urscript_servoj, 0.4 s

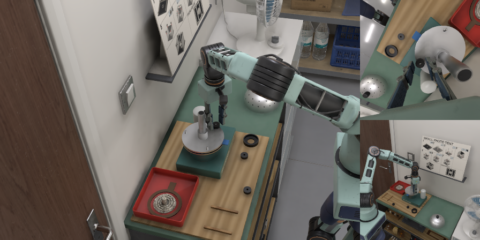R joints -27 51 -66 104 53 63 166, 489 -159 1005, 0 1 -100, 72 70 1, 36. Torso joints 437. Base. Camera 257 1007 2188, 21 -68 -70, -97 -22 -8
servoj([-0.4655, 0.8870, -1.1525, 1.8182, 0.9329, 1.0971, 2.8975])
rq_move(189)
set_torso([0.437])
set_base([0.000, 0.000, 0.0000])

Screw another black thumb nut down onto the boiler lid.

servoj([-0.4233, 0.7645, -1.1186, 1.8428, 0.7979, 1.0696, 2.4825])
